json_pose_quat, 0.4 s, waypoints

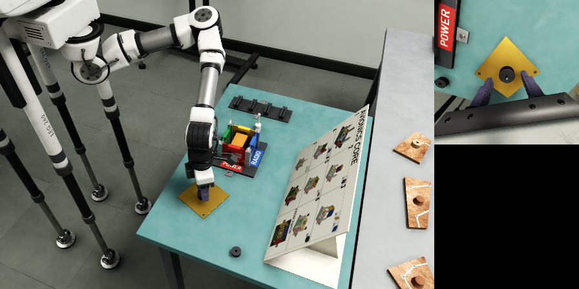R 651 -137 42, 0 0 -100, 56 -83 0, 60. Base. Camera 915 -693 884, -25 64 -73, 93 36 -1
{"arm": {"position": [0.651, -0.137, 0.042], "rotation": [0.002, -0.956, -0.292, -0.001], "gripper": 0.060}, "base": [0.000, 0.000, 0.000]}

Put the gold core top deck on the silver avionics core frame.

{"arm": {"position": [0.651, -0.137, 0.018], "rotation": [0.001, -0.956, -0.293, 0.000]}}
